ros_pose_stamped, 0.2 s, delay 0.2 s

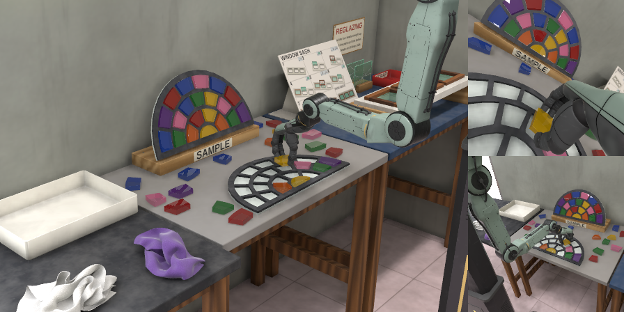R 566 -169 51, 5 -3 -100, 88 -48 6, 43, tips 20 24 148, 30 87 150, 8 85 150, -13 51 67. Base. Camera -359 1708 927, 48 -79 -39, -86 -52 1
pose: {position: {x: 0.5663, y: -0.1694, z: 0.0510}, orientation: {x: 0.860, y: 0.510, z: 0.013, w: 0.027}}
gripper: {position: 0.0429}
thumb: {thumb_x: 0.0195, thumb_y: 0.0239, thumb_z: 0.1485}
index: {index_x: 0.0305, index_y: 0.0870, index_z: 0.1502}
middle: {middle_x: 0.0077, middle_y: 0.0848, middle_z: 0.1497}
ring: {ring_x: -0.0134, ring_y: 0.0514, ring_z: 0.0671}
base: {forward: 0.0000, left: 0.0000, turn_left: 0.000}

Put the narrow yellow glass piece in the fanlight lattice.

pose: {position: {x: 0.5669, y: -0.1699, z: 0.0411}, orientation: {x: 0.862, y: 0.506, z: 0.017, w: 0.023}}
gripper: {position: 0.0281}
thumb: {thumb_x: 0.0214, thumb_y: 0.0384, thumb_z: 0.1467}
index: {index_x: 0.0298, index_y: 0.0784, index_z: 0.1480}
middle: {middle_x: 0.0079, middle_y: 0.0785, middle_z: 0.1478}
ring: {ring_x: -0.0134, ring_y: 0.0510, ring_z: 0.0673}
base: {forward: -0.0001, left: 0.0000, turn_left: 0.000}
